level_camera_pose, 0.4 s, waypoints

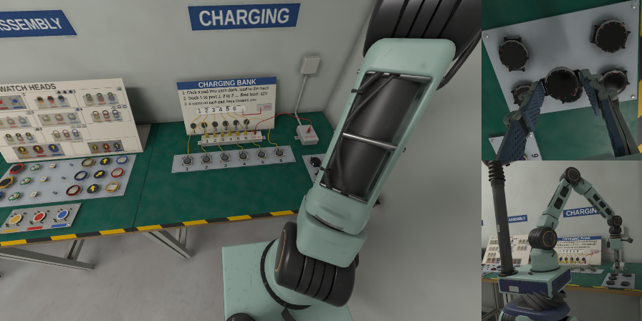R 379 580 416, 1 100 1, 19 1 -98, 56. Base. Camera 651, 0 79 61, 100 0 0
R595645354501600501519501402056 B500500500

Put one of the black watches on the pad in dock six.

R572646355500600500564500423046 B499500500
